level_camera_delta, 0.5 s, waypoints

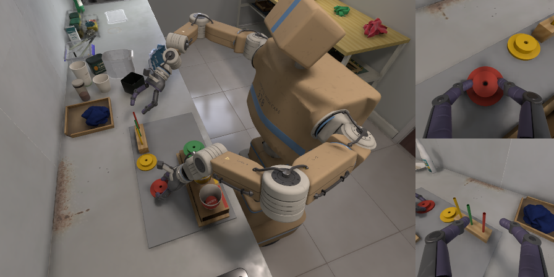R -278 621 681, -57 50 -65, -76 0 66, 55, tips 0 -36 146, 0 36 146. L -167 735 384, -62 78 12, 19 -1 98, 44, tips 0 32 146, 0 -29 146. Base. Camera 1614, 0 77 64, 100 0 0

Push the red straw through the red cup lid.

R499504497500500500489t500505500i500495501 L500477500500500500485t500496499i500505499 B500500500
